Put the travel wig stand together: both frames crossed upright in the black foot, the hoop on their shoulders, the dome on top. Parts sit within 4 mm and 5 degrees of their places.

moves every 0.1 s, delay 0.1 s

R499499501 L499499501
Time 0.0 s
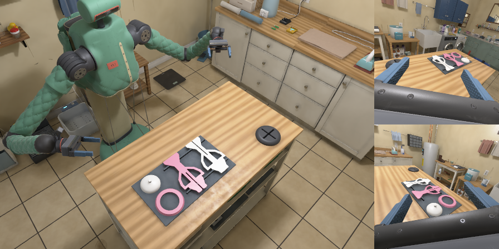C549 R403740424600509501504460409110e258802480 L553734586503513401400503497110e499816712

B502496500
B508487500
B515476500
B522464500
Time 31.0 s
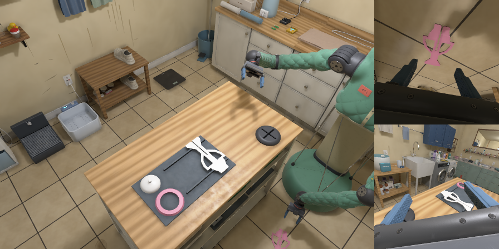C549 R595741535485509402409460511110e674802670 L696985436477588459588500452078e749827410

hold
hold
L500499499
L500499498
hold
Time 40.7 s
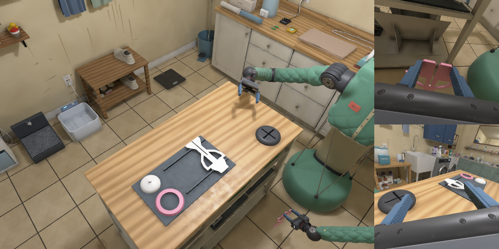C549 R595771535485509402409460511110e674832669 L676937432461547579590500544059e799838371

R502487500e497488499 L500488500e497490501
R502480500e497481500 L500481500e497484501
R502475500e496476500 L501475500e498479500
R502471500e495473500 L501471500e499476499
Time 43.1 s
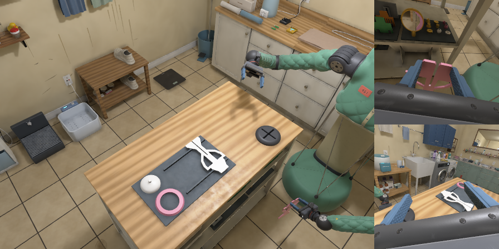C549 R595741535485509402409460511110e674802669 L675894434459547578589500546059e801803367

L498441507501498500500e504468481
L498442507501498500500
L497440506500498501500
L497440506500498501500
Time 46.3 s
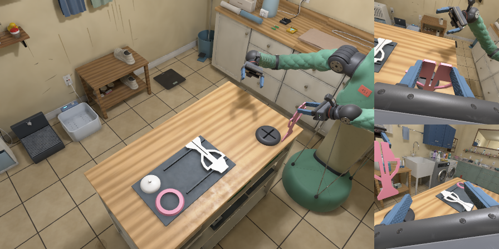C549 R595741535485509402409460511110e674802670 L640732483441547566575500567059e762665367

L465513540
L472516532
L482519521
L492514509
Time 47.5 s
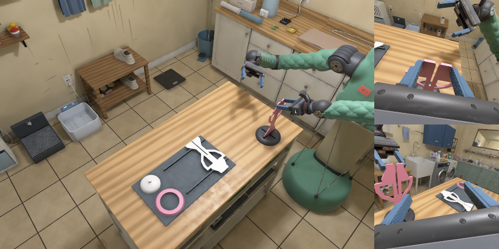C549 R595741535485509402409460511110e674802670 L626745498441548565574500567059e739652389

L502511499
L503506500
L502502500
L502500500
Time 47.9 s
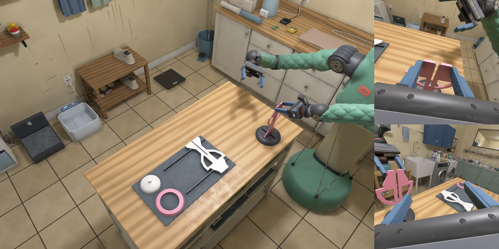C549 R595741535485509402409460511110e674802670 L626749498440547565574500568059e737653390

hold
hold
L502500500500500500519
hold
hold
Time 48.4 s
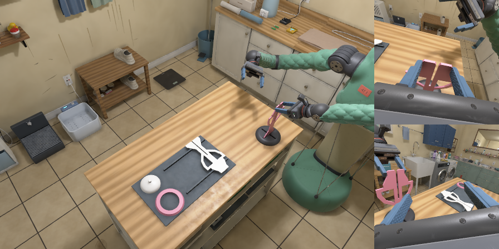C549 R595741535485509402409460511110e674802670 L626749497440547565574500568074e737654390

hold
L505496497
L513489489
L519479482
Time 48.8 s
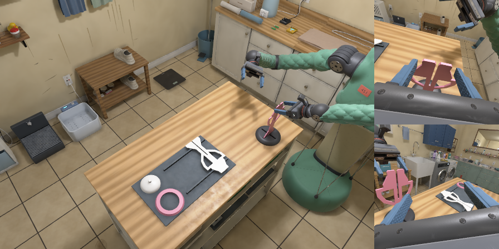C549 R595741535485509402409460511110e674802670 L626749497440547565574500568078e737654389

L522465479
L520455481
L515448487
L509449493
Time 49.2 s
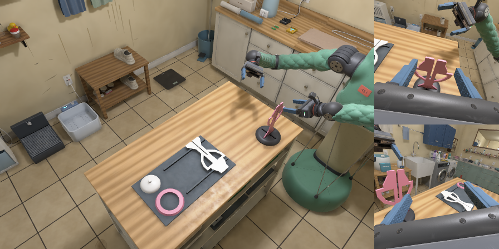C549 R595740535485509402409460511110e674802670 L634737489440547565574500568078e752656377

L505457496
L504468497
L503483498
L503494500
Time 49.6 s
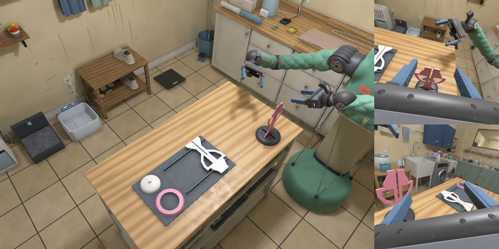C549 R595741535485509402409460511110e674802670 L636718486440548565574500568078e762659371

hold
hold
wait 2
L503499501
hold
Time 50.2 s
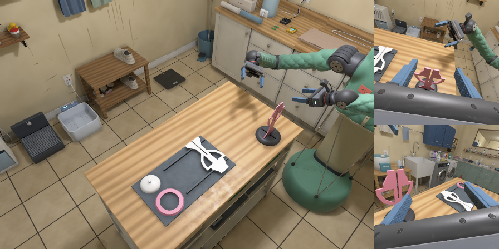C549 R595741535485509402409460511110e674802670 L636717486440547565574500568078e762659371

hold
L502498500
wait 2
B500499500
B500496500
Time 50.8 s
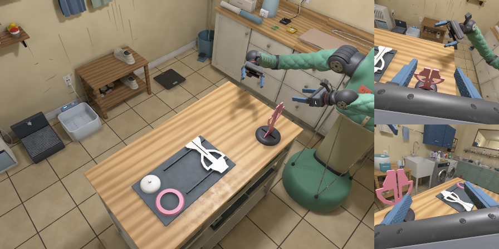C549 R595741535485509402409460511110e674802670 L637717487440547565574500567078e762658371

B500493500
B500489501
B499486501
B499482501
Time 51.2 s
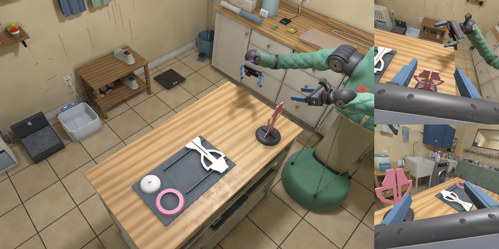C549 R593741537485509402409460511110e672802672 L635717488440547565574500568078e760658373

B499479500
B499475501
B499472501
B500470501
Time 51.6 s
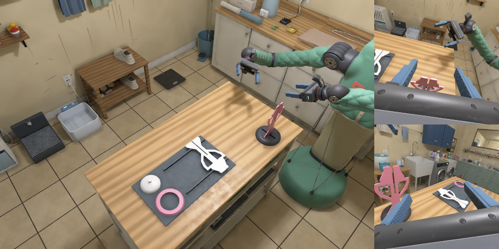C549 R588740544485509402409460510110e667802679 L630717495440547565574500568078e756658380

B499466501
B499464501
B499461501
B499458501
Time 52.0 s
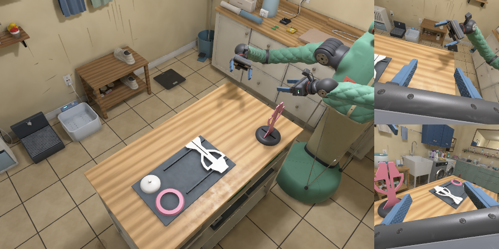C549 R579741554485509401409460510110e658802689 L621717506440547564573500568078e748658391

B498456501
B498452501
B499452502
B499450502
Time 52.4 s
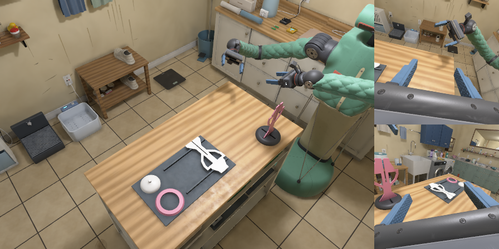C549 R568741568486509401409460510110e646802703 L610717520440547564573500568078e737658406

B498447502
B498447502
B499445502
B499445501
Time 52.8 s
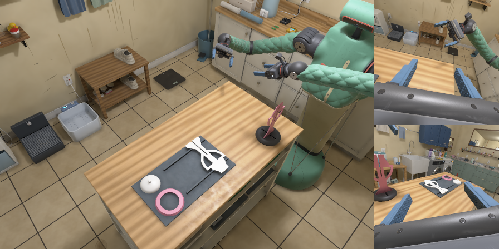C549 R554740584486509401409460509110e632802720 L597717536439547564573500569078e724658423

B498443501
B498442502
B498442502
B498441502
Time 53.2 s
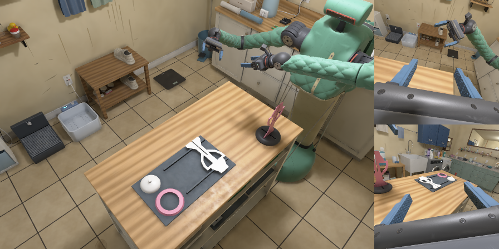C549 R538741604487509401409460509110e612802743 L581717557439547564572500569078e707658446

B498442502
B498441502
B499442502
B499443502
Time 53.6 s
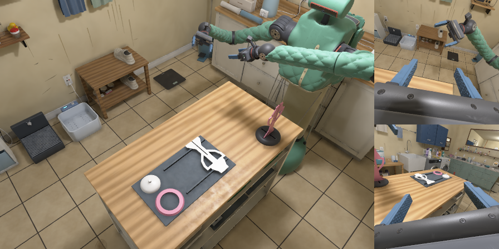C549 R522741622487509401409460508110e596802761 L566717575439548563572500569078e693658465

B498443501
B498444501
B498447502
B498448502
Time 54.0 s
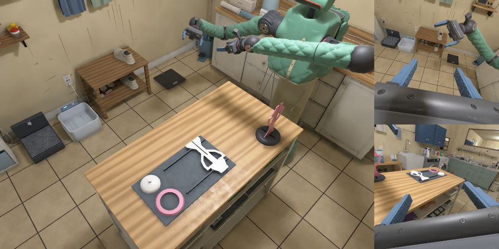C549 R509741638488509401409460508110e584802775 L553717591439547563572500570078e682658479

L503499499500500500500 B499450501
L502499499 B499452502
B499452502
B499455501
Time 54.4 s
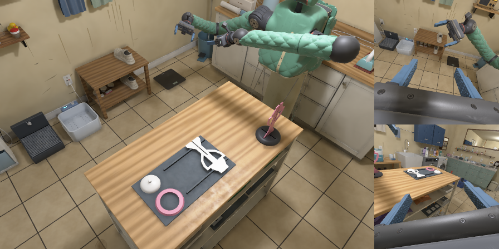C549 R494741655488509401409460507110e567802794 L538718608438548563571500570078e666659499

B499458501
B498460501
B498463501
B499465501
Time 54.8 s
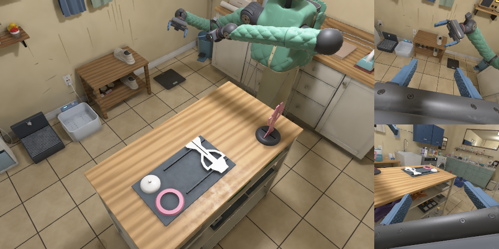C549 R483741668489509401409460507110e555802807 L527718621438548562571500570078e656659512

B500469501
B499471501
B499475501
B499479501
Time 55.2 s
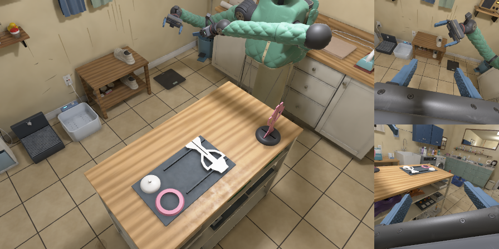C549 R474741678489509401409460507110e547802816 L518718631438548562571500571078e649659521

B500481501
B500485501
B499488500
B499492500
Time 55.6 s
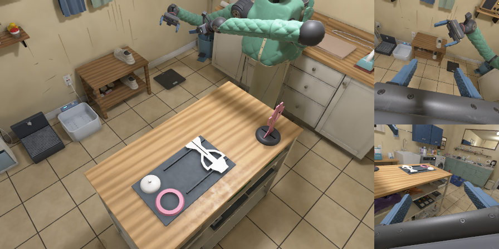C549 R470741683489509401409460507110e543802821 L514717636438548562571500571078e645659527

B500495500
B500498501
B500497504
B500493510
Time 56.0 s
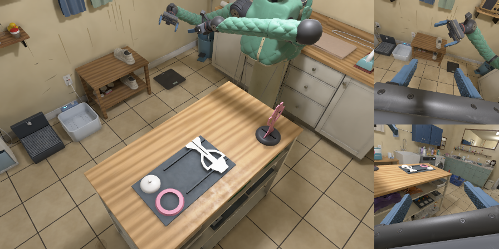C549 R469741684489509401409460506110e542802822 L513717638438548562571500571078e644659528

B500489517
B501485522
B501481528
B501476534
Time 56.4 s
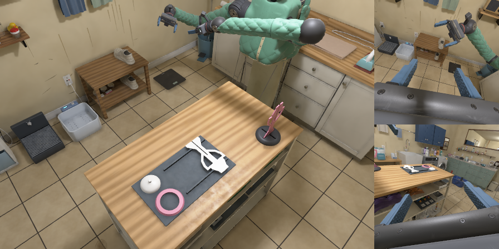C549 R466741679494509401408460502110e533802820 L513717634435548559567500574078e648658531

B501472540
B501469545
B501466550
B502462554
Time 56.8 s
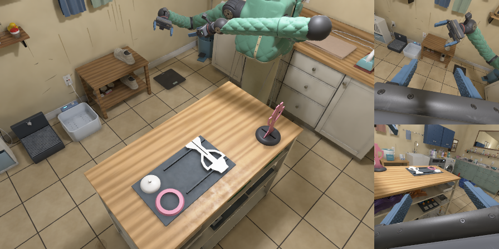C549 R461741663507509401409460490110e505802810 L512717625428548550557500582078e662659541

B502458561
B502456564
B503453568
B503451570
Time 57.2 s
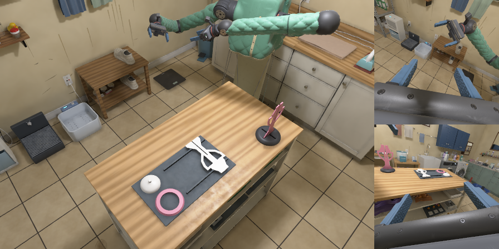C549 R457741644522509403412460476110e481802798 L514717614421548538544500590078e673659553

B503450572
B504447576
B504445579
B504445580
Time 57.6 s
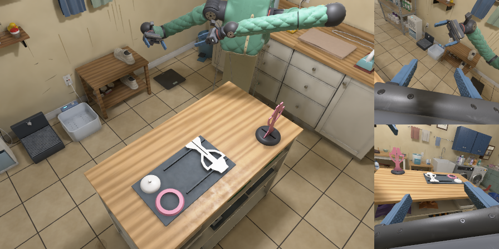C549 R457740616542509410419460458110e447802772 L519717600414548520523500597078e687659574

B504443582
B504444580
B504443583
B504442584
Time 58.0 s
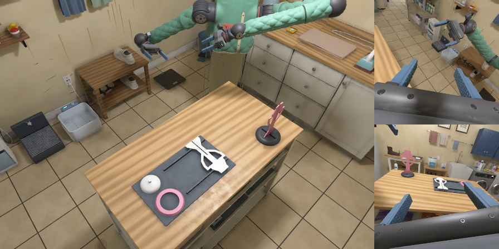C549 R464741583565509424433460438110e410802725 L528717584412548497497500600078e699659607

B504443582
B504445580
B504445579
B504448574
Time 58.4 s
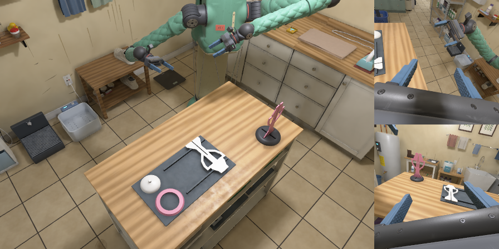C549 R476741559579509440448460425110e396802692 L539717573415548478476500597078e701659628

B504448575
B503451572
B503454567
B503456563
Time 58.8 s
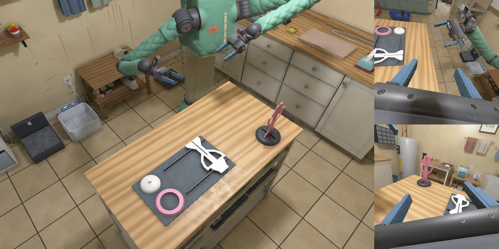C549 R496741535592509461467460415110e385802641 L554718564422548459453500588078e697659659

B502459558
B502462556
B502465550
B501469545
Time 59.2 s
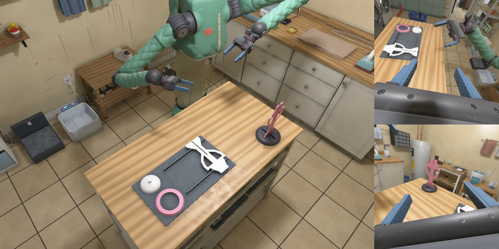C549 R511741523596509475480460411110e385802616 L564717560430548447440500580078e692659674

B501472540
B501477533
B500480528
B500484523
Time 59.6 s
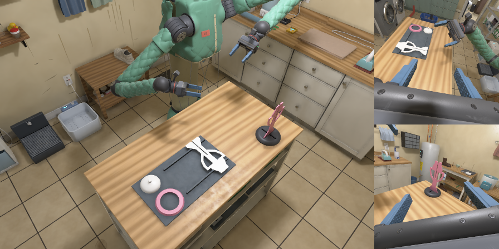C549 R524741515599509486491460409110e388802592 L572717558436548440431500573078e686659686

B500489516
B500494509
hold
hold
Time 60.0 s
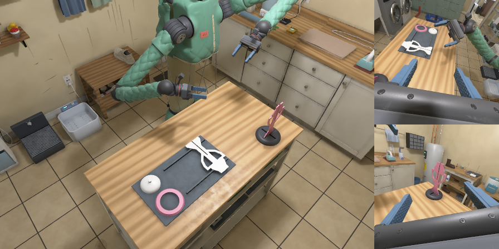C549 R530741513599509491496460409110e390802583 L575717558439548436428500569078e682659691

hold
hold
hold
hold
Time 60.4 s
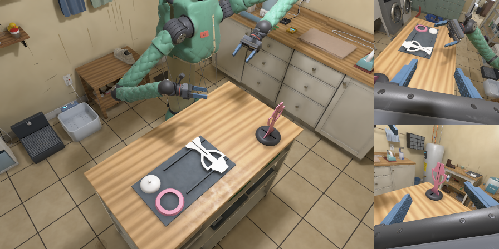C549 R530740513599509491496460409110e390802582 L576717558439548436428500569078e682659691

B500498500
B500494500
B500490500
B500486500
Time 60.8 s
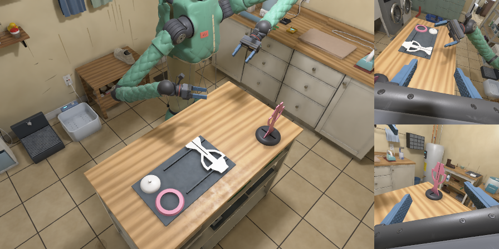C549 R529740512599509491496460409110e389802582 L575717557439548436428500569078e681659690

B499482501
B499478501
B500474500
B500470500
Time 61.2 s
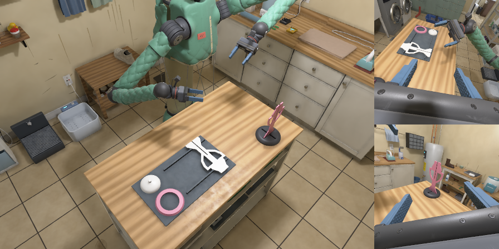C549 R523741506599509492496460409110e382802575 L568717551440548436427500569078e673658683

B499467501
B499463501
B499461500
B499457500
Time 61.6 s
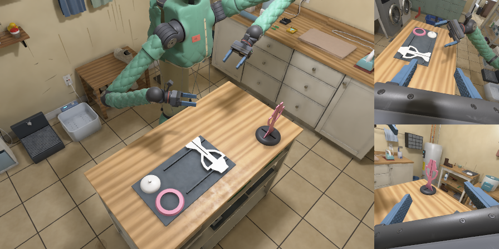C549 R514741498599509492496460409110e374802567 L560718543440548436427500569078e665658677

B499454500
B499452501
B499451501
B499449500
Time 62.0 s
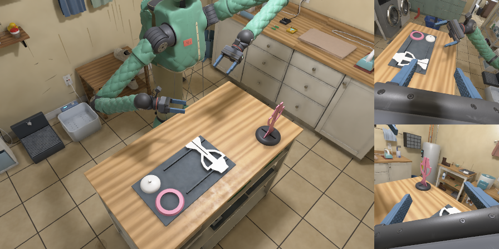C549 R500741485599509492496460409110e360802554 L545717530440548436427500569078e651658664

B499445500
B499444501
B499444501
B499443501
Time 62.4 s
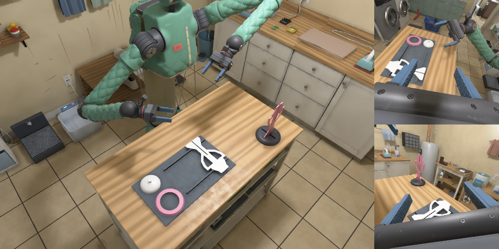C549 R482741468599509492496460409110e339802535 L527717513440548436427500568078e630658645

B499443501
B499442501
B499443500
B499443500
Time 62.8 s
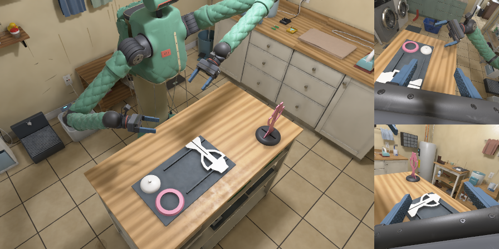C549 R467741454599509492496460409110e326802522 L512717499440548436427500568078e617659634

B499444501
B499445501
B499445501
B499448500
